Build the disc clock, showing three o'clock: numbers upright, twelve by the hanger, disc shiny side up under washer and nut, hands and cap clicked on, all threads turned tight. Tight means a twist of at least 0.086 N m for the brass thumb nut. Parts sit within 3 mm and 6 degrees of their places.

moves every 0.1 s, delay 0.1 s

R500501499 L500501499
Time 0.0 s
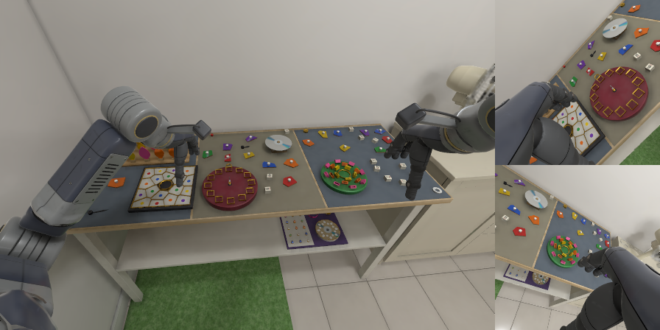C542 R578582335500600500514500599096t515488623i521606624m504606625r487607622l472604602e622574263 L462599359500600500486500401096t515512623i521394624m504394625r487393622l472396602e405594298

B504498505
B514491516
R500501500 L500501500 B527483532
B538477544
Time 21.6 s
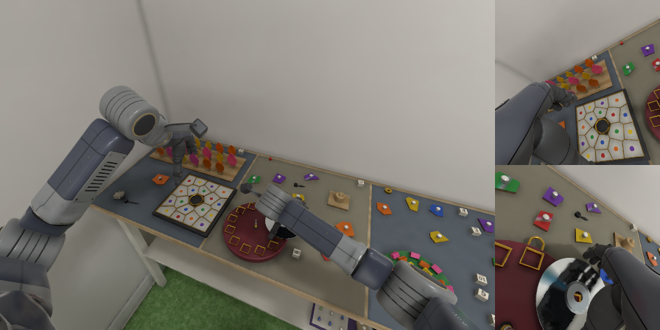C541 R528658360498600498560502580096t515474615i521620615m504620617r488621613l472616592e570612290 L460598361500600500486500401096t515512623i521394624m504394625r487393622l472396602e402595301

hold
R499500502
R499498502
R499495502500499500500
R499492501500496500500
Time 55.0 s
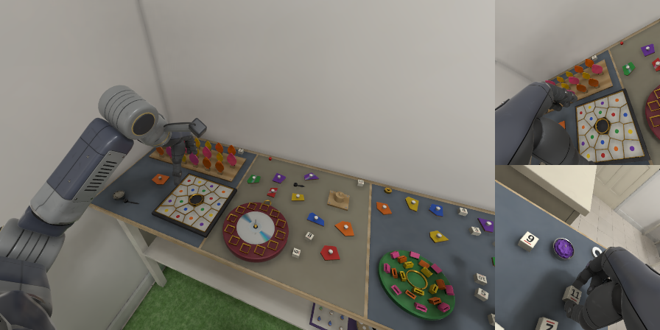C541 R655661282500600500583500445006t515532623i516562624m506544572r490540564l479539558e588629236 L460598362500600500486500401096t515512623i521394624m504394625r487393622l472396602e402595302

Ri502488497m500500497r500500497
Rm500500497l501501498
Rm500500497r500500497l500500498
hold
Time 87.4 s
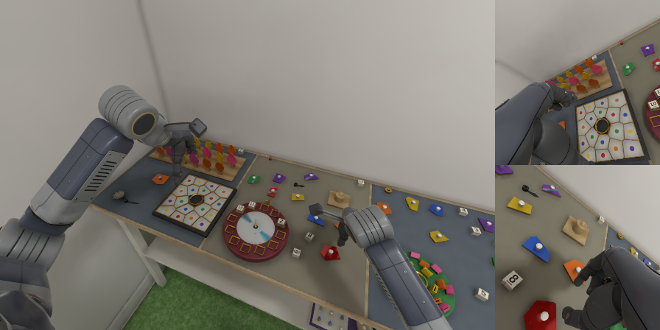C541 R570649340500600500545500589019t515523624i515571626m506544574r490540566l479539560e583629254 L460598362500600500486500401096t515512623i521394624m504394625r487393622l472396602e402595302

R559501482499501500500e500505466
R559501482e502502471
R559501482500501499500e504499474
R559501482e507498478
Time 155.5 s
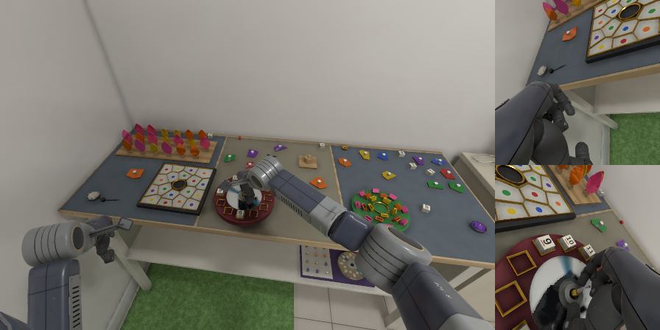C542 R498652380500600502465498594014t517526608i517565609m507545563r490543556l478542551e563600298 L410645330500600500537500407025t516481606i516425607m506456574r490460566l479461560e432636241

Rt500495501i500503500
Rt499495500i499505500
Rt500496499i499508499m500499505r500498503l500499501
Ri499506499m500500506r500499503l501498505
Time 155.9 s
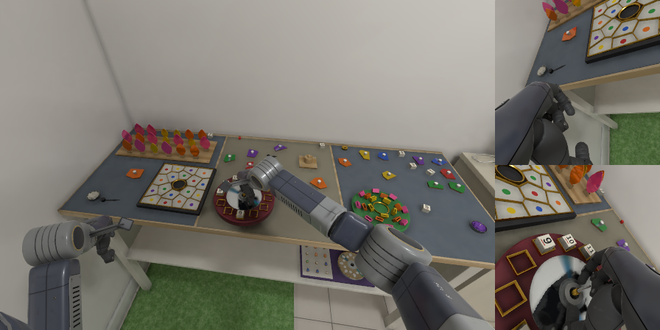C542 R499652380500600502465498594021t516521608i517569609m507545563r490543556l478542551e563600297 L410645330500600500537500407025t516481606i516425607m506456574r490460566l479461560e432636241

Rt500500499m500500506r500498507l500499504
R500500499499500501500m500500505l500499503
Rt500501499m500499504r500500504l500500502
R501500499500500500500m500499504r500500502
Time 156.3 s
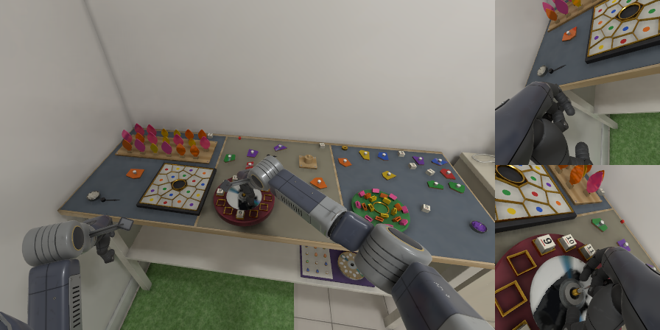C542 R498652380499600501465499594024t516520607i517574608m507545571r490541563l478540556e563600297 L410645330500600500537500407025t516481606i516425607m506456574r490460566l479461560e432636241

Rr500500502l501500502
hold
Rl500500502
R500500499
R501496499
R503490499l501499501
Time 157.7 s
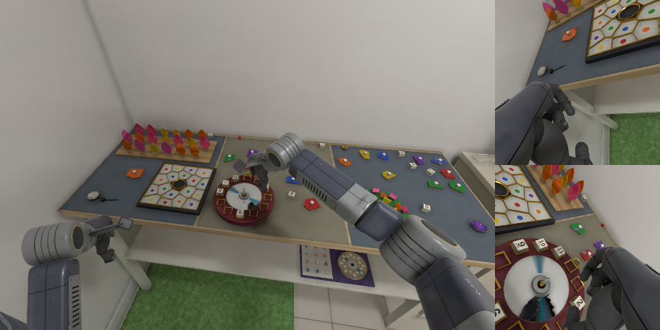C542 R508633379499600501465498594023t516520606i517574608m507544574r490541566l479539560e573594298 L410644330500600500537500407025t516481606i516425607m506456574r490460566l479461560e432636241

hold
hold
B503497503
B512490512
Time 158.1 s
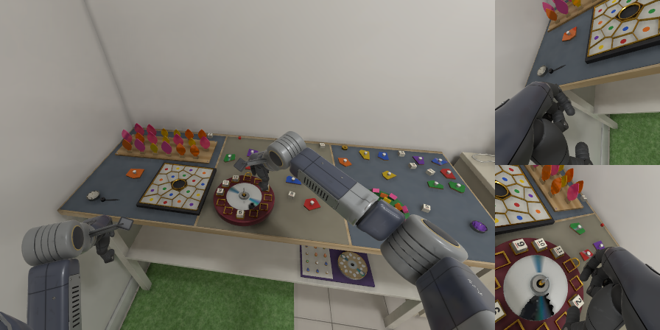C542 R508633378499600501465499594023t516520606i517574608m507544574r490541566l479539560e573594298 L410644330500600500537500407025t516481606i516425607m506456574r490460566l479461560e432636241

R502501500 B524480524
B534471534
B540466539
B541466540
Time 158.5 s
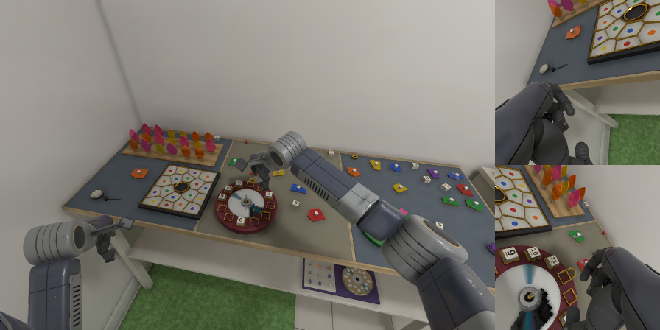C542 R509633379499600501465499594023t516520606i517574608m507544574r490541566l479539560e573594296 L411644330500600500537500407025t516481606i516425607m506456574r490460566l479461560e431636241

B536471535
B526479527
B515490517
B507496510
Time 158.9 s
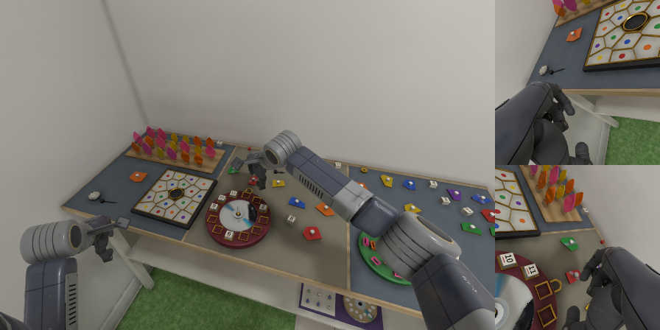C542 R504633380498600501465499594023t516520606i517574608m507544574r490541566l479539560e564593299 L405644331499600499537500407025t516481606i516425607m506456574r490460566l479461560e422635242

B509492513
B518479524
B528466533
B533458537
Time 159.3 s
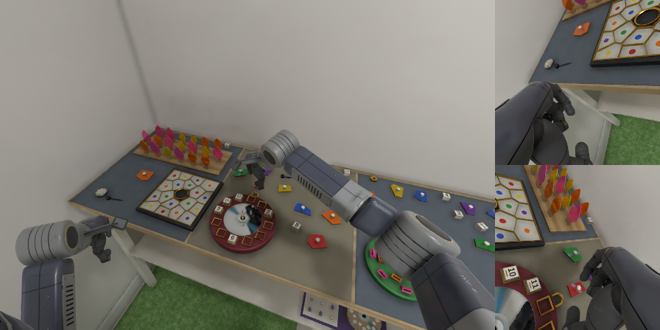C541 R504631380500600502465498594023t516520606i517574608m507544574r490541566l479539560e566592300 L406644331501600500538500407025t516481606i516425607m506456574r490460566l479461560e425635244

B534456537
B530461534
B522471526
B512484515
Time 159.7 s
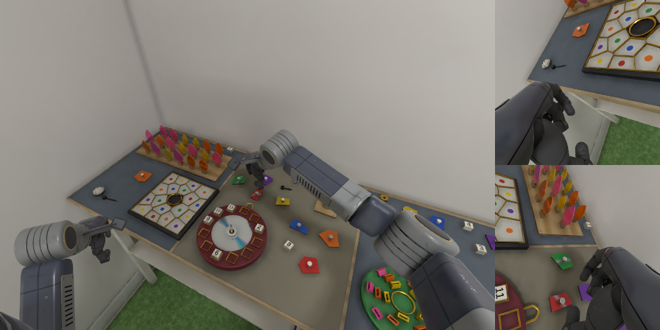C542 R502633379498600501465499594023t516520606i517574608m507544574r490541566l479539560e561592298 L403643330500600500538500407025t516481606i516425607m506456574r490460566l479461560e420635241

hold
hold
hold
hold
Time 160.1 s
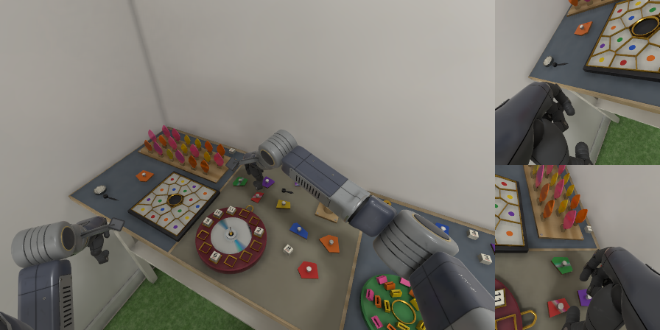C542 R502632379499600501465498594023t516520606i517574608m507544574r490541566l479539560e564592301 L404644330500600500538500407025t516481606i516425607m506456574r490460566l479461560e424635242

hold
hold
hold
hold
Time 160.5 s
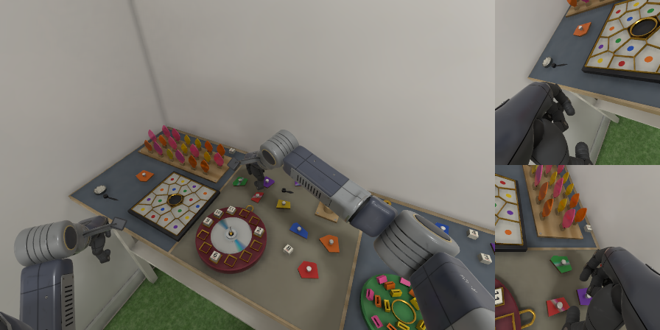C542 R503632379499600501465499594023t516520606i517574608m507544574r490541566l479539560e564592300 L404644330500600500537500407025t516481606i516425607m506456574r490460566l479461560e423635242

R498500499 L498501499
Rt501498504i499503505
Rt502491512i498512513
Rt501480517i498523516
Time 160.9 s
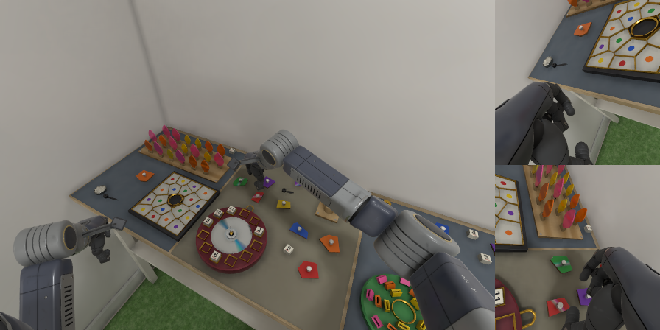C542 R503632379499600501465499594025t517519609i516576611m507544574r490541566l479539560e564592300 L404643330500600500538500407025t516481606i516425607m506456574r490460566l479461560e424635242

Rt501473513i500525510
Rt500477505i501515503
Rt498488499i501508499
Rt497495498
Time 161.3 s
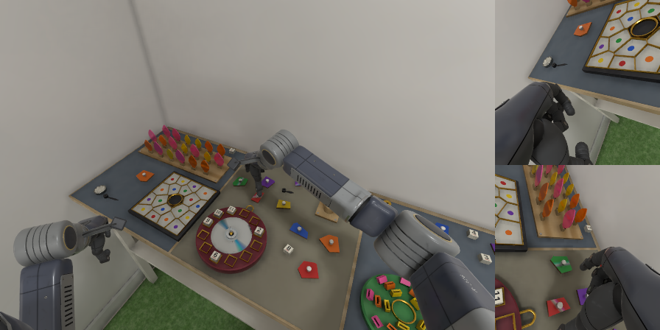C542 R503632379499600501465499594067t518491624i515602624m507544574r490541566l479539560e564592300 L404643330500600500538500407025t516481606i516425607m506456574r490460566l479461560e424635242

hold
Rt499498500i500501500
hold
R500501500t500512502i500489502
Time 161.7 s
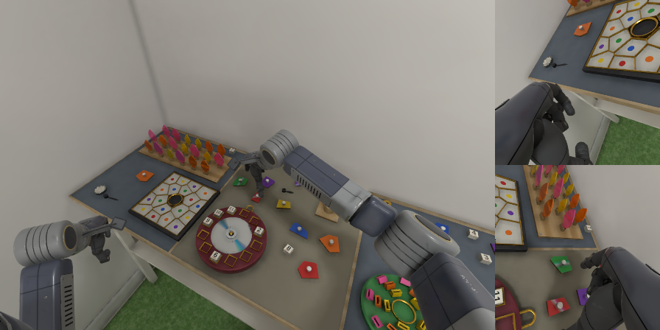C542 R503632379499600501465499594072t515488623i515606624m507544574r490541566l479539560e564592300 L404643330500600500538500407025t516481606i516425607m506456574r490460566l479461560e424635242

R505500498500501500500t500517502
R514500496500503500500t500515501i500489501
R528501493500505500500t500511500i500489500
R541503490500506500500t500510500i500489500
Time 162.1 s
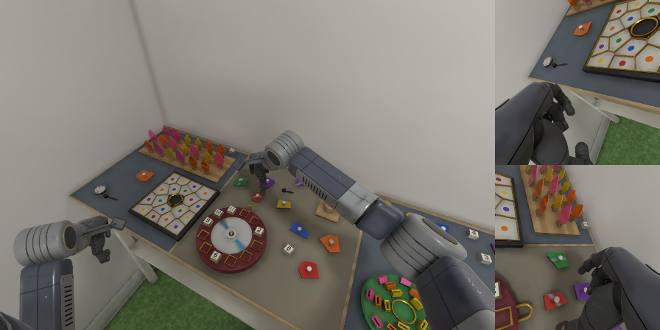C542 R508632378499600501468498595049t515504625i515593626m507544574r490541566l479539560e567593299 L404644330500600500538500407025t516481606i516425607m506456574r490460566l479461560e424635242

R552503488500508500500t500513500i500489500e545514472
R558504486500509499500t500512500i500489500e546513468
R560505485499509499500t500510500i500489500e543514465
R560506485499509500500t500498500i500498500e538514463
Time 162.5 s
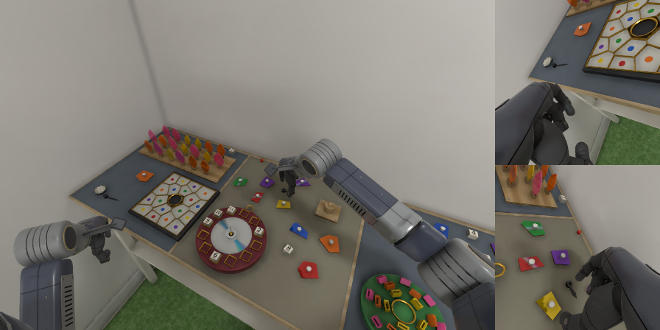C542 R531633373499600502480498598028t515518625i515578626m507544574r490541566l479539560e581598290 L404644330500600500538500407025t516481606i516425607m506456574r490460566l479461560e424635242

R560505485499510500500t500511498i501487498m500500499r500500498l500501499e534512461
R560505485499510499500t500502500i500496500m499500500r500499500l500501500e530511461
R560505485500509499500t501512498i501487498m500500499r500500499l500500499e527510461
R559505486500509500500t502524493i503476492m500500497r500500497l500500498e523508462
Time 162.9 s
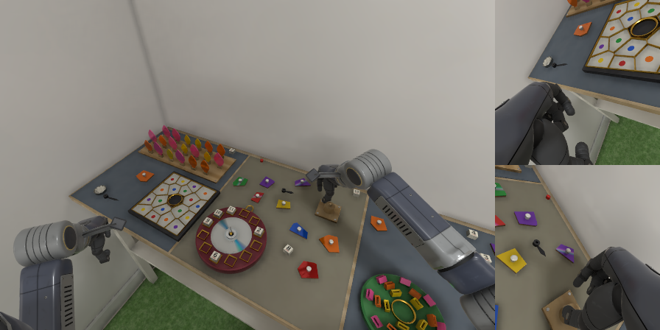C542 R558635366500600501494499600017t515524624i516569625m506544574r490540566l479540559e594603277 L404644330500600500538500407025t516481606i516425607m506456574r490460566l479461560e423635242

R559504486499509500500t499498500i499503500m500500501r500500501l500499500e520506464
R560505485499510499500t499491502r500500501l500500501e517505466
R560505485500510499500m500500502r500500502e514504468
R560504485500509500500e512502470
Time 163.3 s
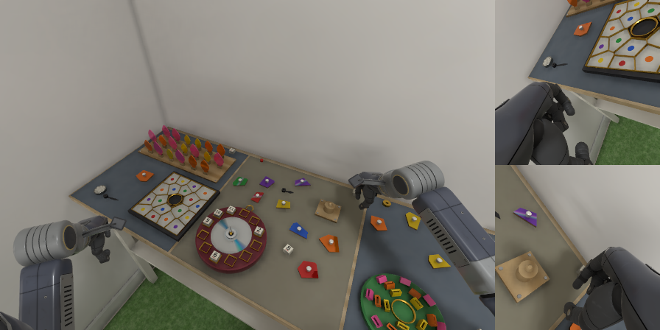C542 R585637360500600501509499600015t515526624i515568625m506544574r490540566l478539559e602605264 L404643330500600500538500407025t516481606i516425607m506456574r490460566l479461560e423635242

R560505485499509500500e511501474
R560505485499510499500e510499478
R560504486500510499500e508497482
R559504485500509500500e507496485
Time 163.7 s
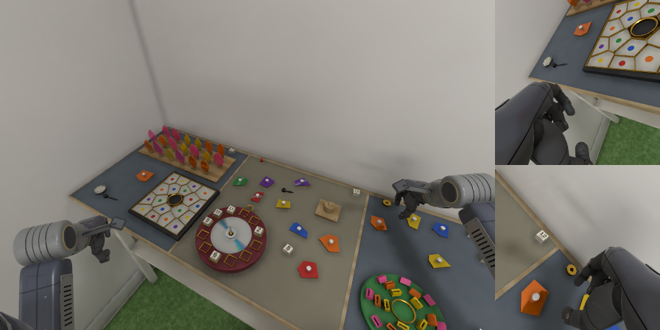C542 R612639354500600501523499597019t515523625i515571625m506544574r490540566l478539560e606605254 L404643330500600500538500407025t516481606i516425607m506456574r490460566l479461560e423635242

R559504485500509500500e507494489
R559504485500510499500e508492494
R559504485500510499500e508489498
R556505485500509500500
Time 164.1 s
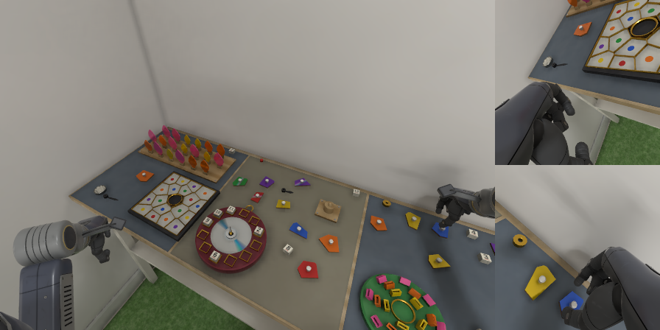C542 R639641348500600501537500593019t515523625i515571625m506544574r490540566l478539560e609603249 L404643330500600500538500407025t516481606i516425607m506456574r490460566l479461560e423635242

R549504486500508500500
R538505489500506499500
R523505493500504499500
R510504495
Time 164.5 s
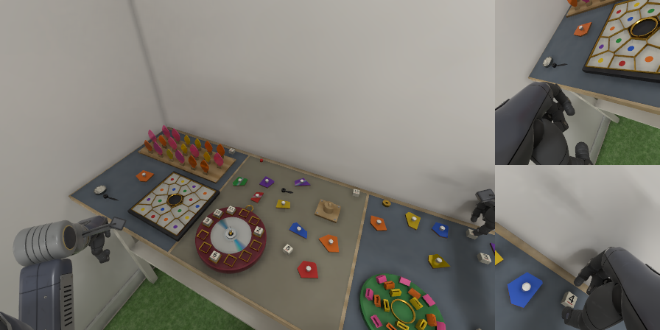C542 R659644343500600500546500589019t515523625i515571625m506544574r490540566l478539560e611599250 L404643330500600500538500407025t516481606i516425607m506456574r490460566l479461560e423635242

R502501497
hold
hold
R497500499
R498503500500501500500
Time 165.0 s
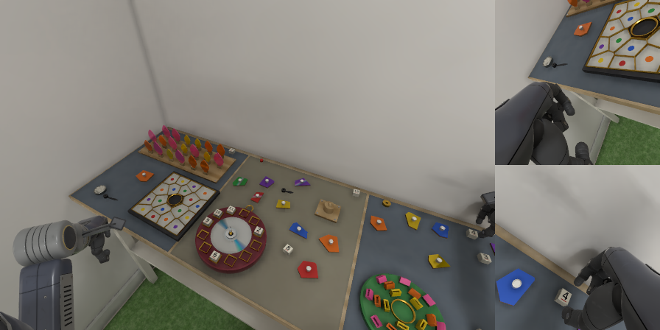C542 R662644343500600501547500588019t515523625i515571625m506544574r490540566l478539560e611599250 L404643330500600500538500407025t516481606i516425607m506456574r490460566l479461560e423635242

R498506501499502500500
R498510501499502500500
R499513501500502500500t500505500i500497500
R499514500500502500500t500506500i501489500
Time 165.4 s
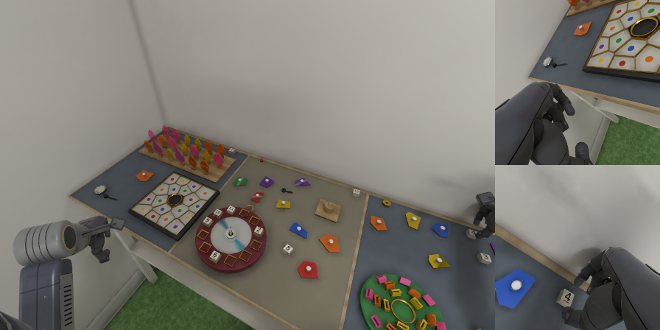C542 R662648344500600500549500587019t515523625i515571625m506544574r490540566l478539560e611599252 L404643330500600500538500407025t516481606i516425607m506456574r490460566l479461560e423635242

R498512499t500506500
R497508498t500505500i500496500
R497505498t500504500i500498500
Rt500503499i500497499
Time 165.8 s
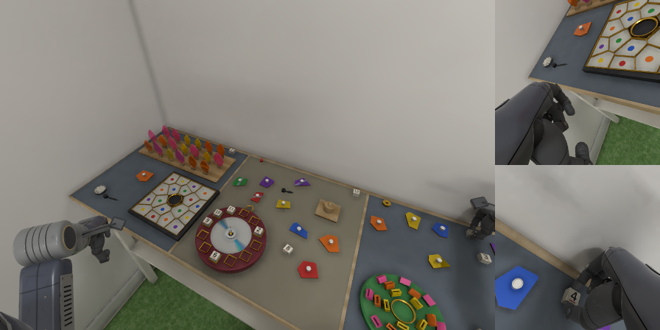C542 R663653344500600500551500586009t515529625i516563625m506544574r490540566l478539560e609600253 L404643330500600500538500407025t516481606i516425607m506456574r490460566l479461560e423635242

Rt500507498i501489497m500500498r500500498l501500498
Rt501513496i502484495m500500497r500500497
Rt501514495m500500497l501500497
Rt501516495i502485495m500500497r500500497
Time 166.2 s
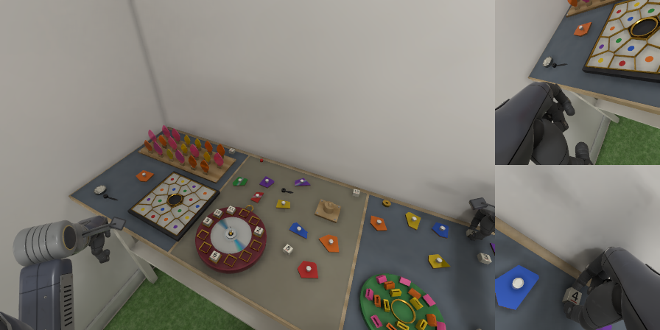C542 R663653344500600500551500586007t515530624i516560625m506544572r490540564l479539558e609601253 L404643330500600500538500407025t516481606i516425607m506456574r490460566l479461560e423635242

Rm500500497r500500497l501500497
Rm500500497r500500497
Rm500500497r500500497l500500498
Rm500500497r500500497l500500498
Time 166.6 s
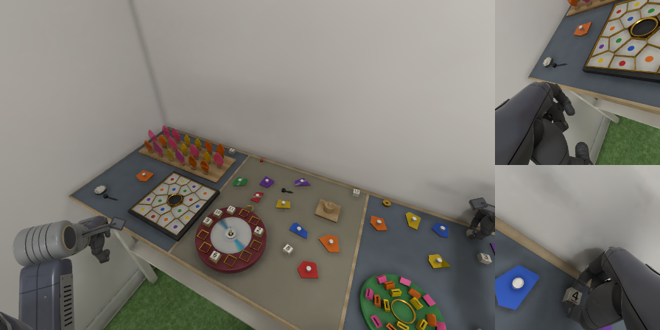C542 R663653344500600500551500586006t515530624i516560625m507544568r490540560l479539555e609601253 L404643330500600500538500407025t516481606i516425607m506456574r490460566l479461560e423635242

hold
Rm500500497r500501498l500501498
hold
R496499498
R495498498m500501498r499501499l500501499
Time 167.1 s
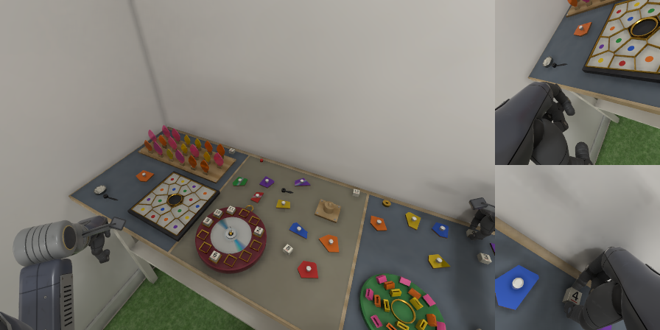C542 R663653344500600500551500586007t515530624i516560625m507544565r491541558l479540552e609601253 L404643330500600500538500407025t516481606i516425607m506456574r490460566l479461560e423635242

hold
hold
Rt502515496r500502499l500501499
hold
R496498498
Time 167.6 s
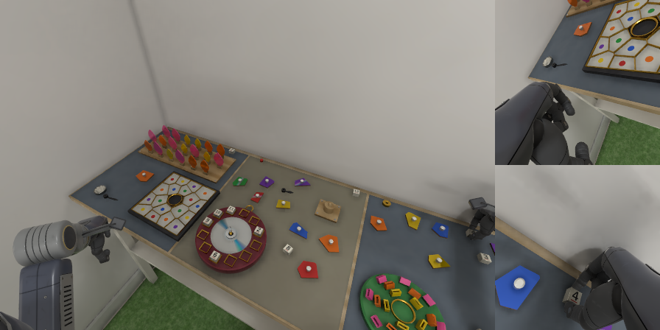C542 R662653344500600500551500586007t515530624i516560625m507545563r490542556l478541551e609601253 L404643330500600500538500407025t516481606i516425607m506456574r490460566l479461560e423635242

R494495498
R488491497
R478487496e502500492
R464485495e501504487
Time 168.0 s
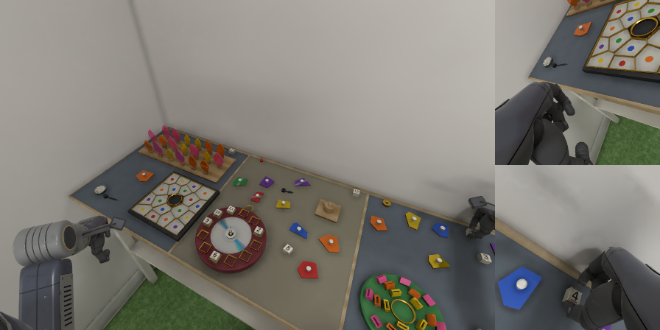C542 R660651344500600500551500586007t515530624i516560625m507545563r490543556l478542551e609601251 L404643330500600500538500407025t516481606i516425607m506456574r490460566l479461560e423635242

R451487494e497510484
R442490493
R437494493500499500500
R435496493
